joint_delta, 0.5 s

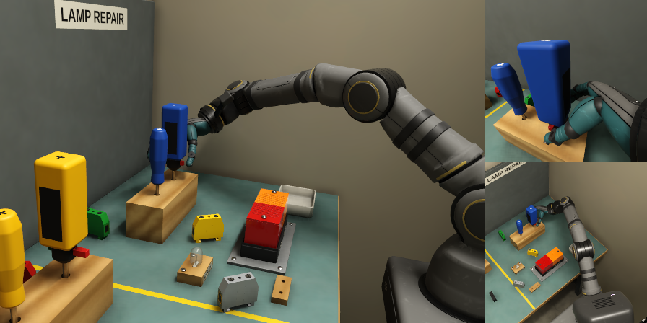R joints 26 50 -3 58 64 67 -36, 633 -94 112, -1 73 -68, 100 2 0, 70, tips 13 -2 105, 20 81 105, 5 81 105. Torso joints 478. Base. Camera 326 652 385, 19 -93 -32, -97 -23 9

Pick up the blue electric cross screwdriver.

R470407468502428513560501t500500500i500500500m500500500 B500500500
